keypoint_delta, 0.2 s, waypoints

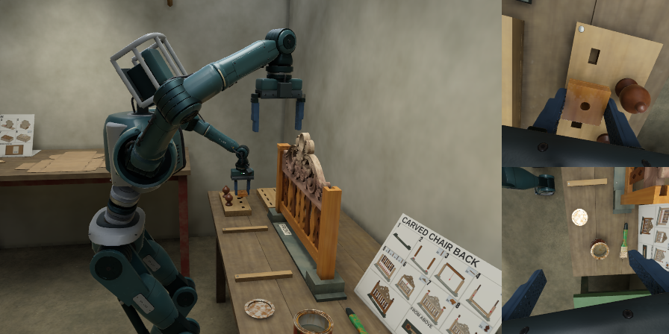R 72 157 971, 0 100 0, 94 0 35, 110. L -31 629 1786, 0 100 1, -98 1 -18, 49. Base. Camera 1419, 1 27 96, 100 -2 0

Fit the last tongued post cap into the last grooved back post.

R500500500 L514460464508499502489499498 B500500500
